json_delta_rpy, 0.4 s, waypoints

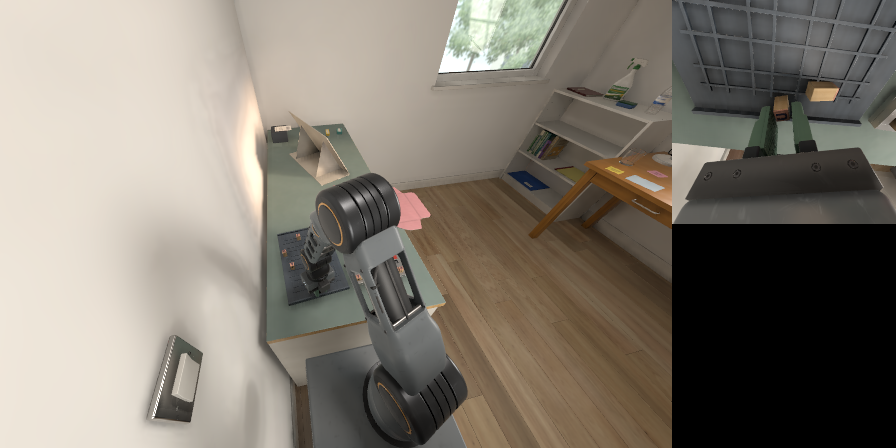R 403 131 36, 1 0 -100, 38 -93 0, 21. Base. Head -11 46. Camera 19 151 746, 68 -14 -72, -20 -98 0

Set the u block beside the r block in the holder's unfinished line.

{"arm": {"position": {"x": 0.2, "y": 0.1, "z": 0.0}, "rotation": {"roll": 0.0, "pitch": -0.1, "yaw": 0.0}, "grip": 0.10}, "head": {"pan": -0.1, "tilt": -0.1}}
